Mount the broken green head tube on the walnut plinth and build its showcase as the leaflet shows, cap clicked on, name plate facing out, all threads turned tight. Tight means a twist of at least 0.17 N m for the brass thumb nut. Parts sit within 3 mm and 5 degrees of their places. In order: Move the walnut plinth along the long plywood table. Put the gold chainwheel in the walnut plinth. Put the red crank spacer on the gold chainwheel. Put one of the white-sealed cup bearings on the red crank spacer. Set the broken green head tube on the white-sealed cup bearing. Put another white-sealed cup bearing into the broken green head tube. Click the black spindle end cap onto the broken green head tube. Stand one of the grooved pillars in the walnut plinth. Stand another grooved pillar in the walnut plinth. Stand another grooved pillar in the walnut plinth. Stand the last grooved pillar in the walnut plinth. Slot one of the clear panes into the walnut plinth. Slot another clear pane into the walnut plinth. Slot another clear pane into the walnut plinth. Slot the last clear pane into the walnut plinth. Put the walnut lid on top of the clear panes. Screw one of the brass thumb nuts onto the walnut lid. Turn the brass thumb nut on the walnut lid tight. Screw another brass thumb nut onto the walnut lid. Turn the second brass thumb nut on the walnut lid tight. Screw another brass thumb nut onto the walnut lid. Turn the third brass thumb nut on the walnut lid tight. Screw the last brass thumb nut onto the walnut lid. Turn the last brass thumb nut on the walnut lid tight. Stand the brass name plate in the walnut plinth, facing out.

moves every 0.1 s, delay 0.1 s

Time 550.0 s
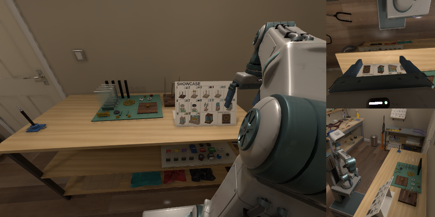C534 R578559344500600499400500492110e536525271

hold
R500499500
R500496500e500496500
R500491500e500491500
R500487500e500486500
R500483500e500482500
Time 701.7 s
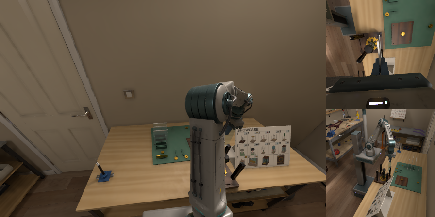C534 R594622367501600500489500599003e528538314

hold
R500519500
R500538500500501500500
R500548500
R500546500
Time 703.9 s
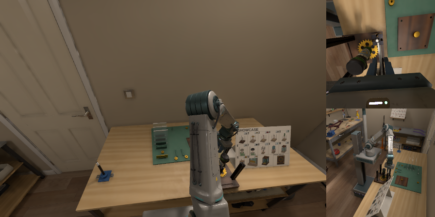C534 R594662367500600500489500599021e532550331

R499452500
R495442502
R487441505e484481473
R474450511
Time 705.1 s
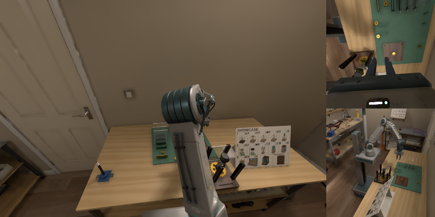C534 R553633385500600500488500599024e507542316

R445517523
R445517523
R445517523
R445517523
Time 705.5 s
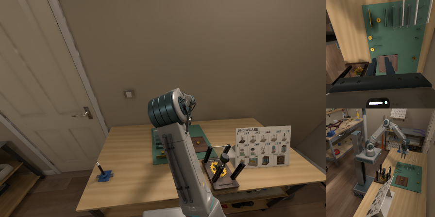C534 R530640395500600500488500599024e497549320

R446518523e474523512
R446520523e475526512
R447522523e477527513
R455522519500499501500e482525512
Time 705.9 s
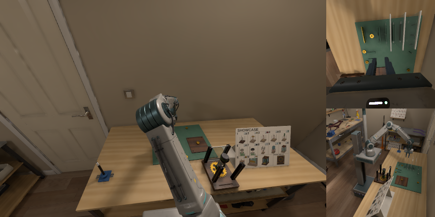C534 R507648405501600500488500599024e487560325

R469521513
R483516507
R494509503
hold
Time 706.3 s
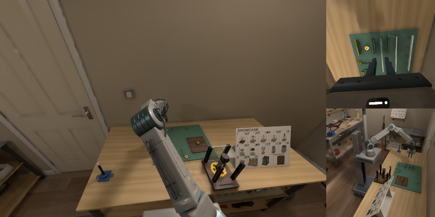C534 R495656410500600499488501599024e484566328

hold
hold
R500511501
R501521501
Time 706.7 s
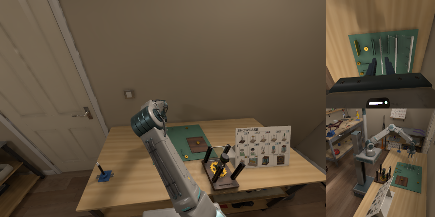C534 R495656410500600500488500599024e483567329

R501527501
R501525501
R501518501
R500510501
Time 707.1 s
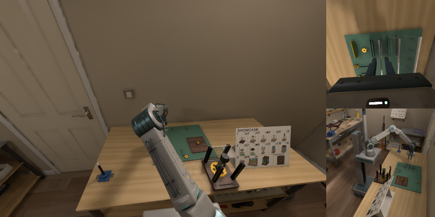C534 R495667410500600500487500599024e483571332

R500504500
hold
hold
R500499500500500500477
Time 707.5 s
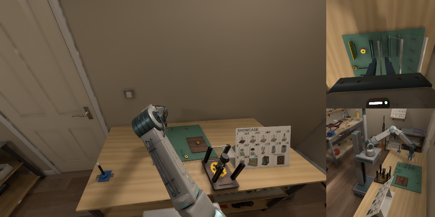C534 R495669410500600500487500599024e483571332

hold
hold
hold
hold
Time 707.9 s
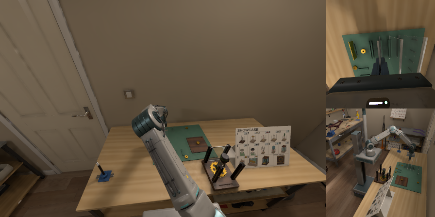C534 R495669410500600500487500599003e483571332

hold
R501489500
R501478500
R500470500
R501468498
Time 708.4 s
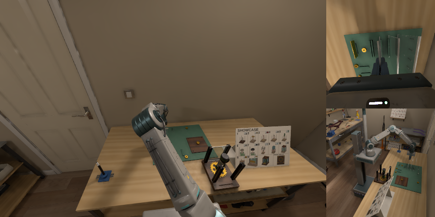C534 R496661410500600500488500599003e484568330

R508471492
R518474483
R528472474e508472477
R534466468
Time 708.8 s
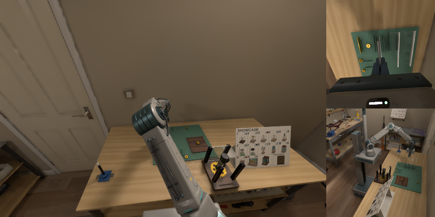C534 R502650404500600500488500599003e487558323

R536463466
R537463465
R537464465
R537464465
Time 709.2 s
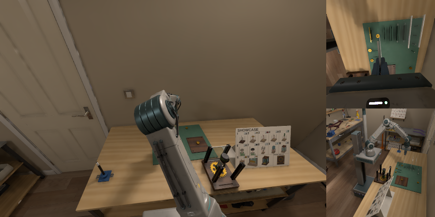C534 R517634390499600500488500599003e495544310

R538465466
R540467466
R542470465
R543472465500501499500e532480466
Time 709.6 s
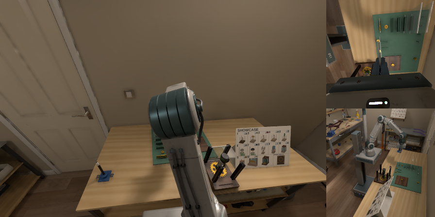C534 R533621375499600500488500599003e508533296

R546475466
R547479466
R550483466499500500500
R552487467
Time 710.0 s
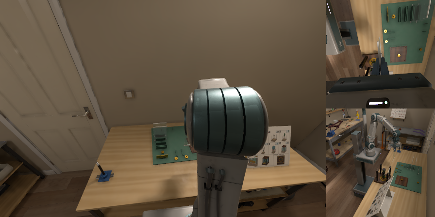C534 R552612361500600500488500599003e525526281

R553491468
R554495469
R555498470e543504472
R554500471e529505478
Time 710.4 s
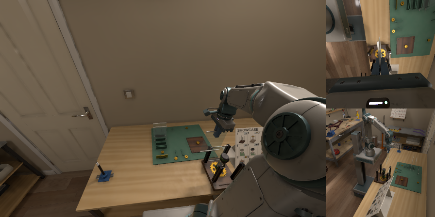C534 R574610348499600500488500599003e548526268

R553503472e522505483
R552506472e520505486
R540510478e517505491
R526512486e513504495
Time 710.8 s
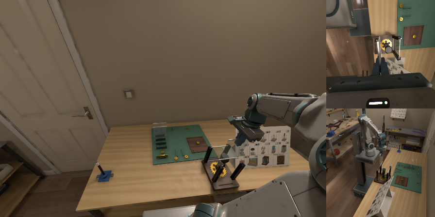C534 R594612336499600500488500599003e557528261

R512509494e507502499
R504505499500501499500e503501501
hold
hold
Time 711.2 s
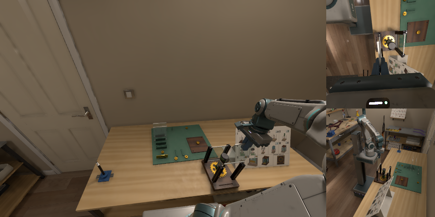C534 R598615334500600499489501599003e559529261

hold
R498507500
R496514500
R497514500
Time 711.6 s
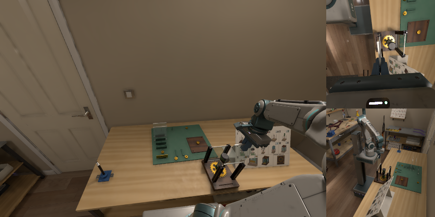C534 R597618334500600499489501599003e560529261

R499509500
R500507500
R499507500
hold
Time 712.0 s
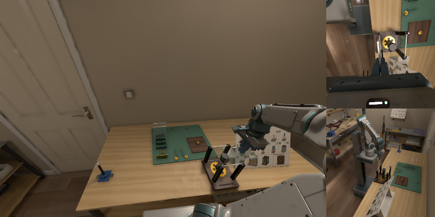C534 R597621335500600500489500599003e561529262

hold
R499505500
hold
R499504500
R499501500
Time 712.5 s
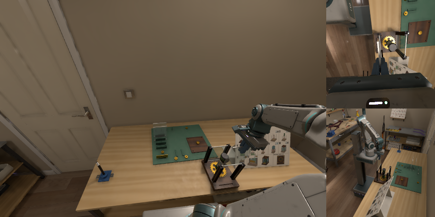C534 R597621335499600500489500599003e562530262

R499499500
R499498500
R500498500
hold
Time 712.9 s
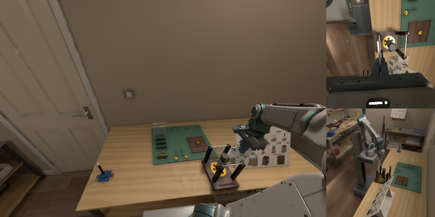C534 R597620334501600500489500599003e560529262

hold
hold
R500502500
R500503500
hold
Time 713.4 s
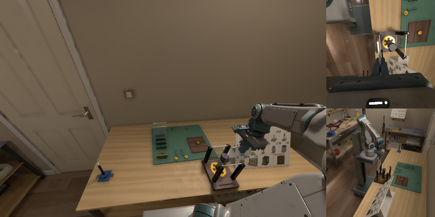C534 R597620335500600500489500599003e561529262

R500502501
R499502500
hold
R499502499
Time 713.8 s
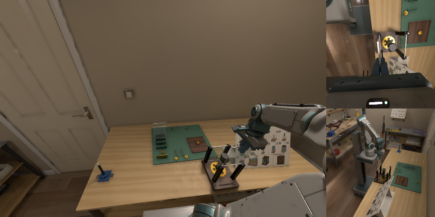C534 R597621335500600500489500599003e561529262

R499502498
R500502498
R501502499
R501502500
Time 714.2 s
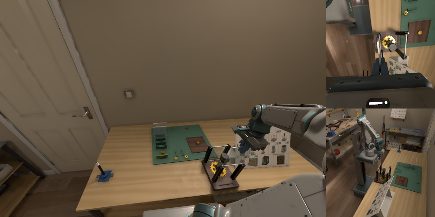C534 R597621334500600500489500599003e561529261

R501502501
hold
R500501501
R499501501
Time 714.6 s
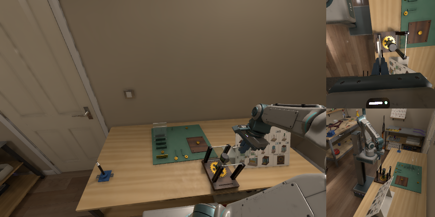C534 R597621335500600500489500599003e562530262

R498501501
R498502499
R498502498
R499502497
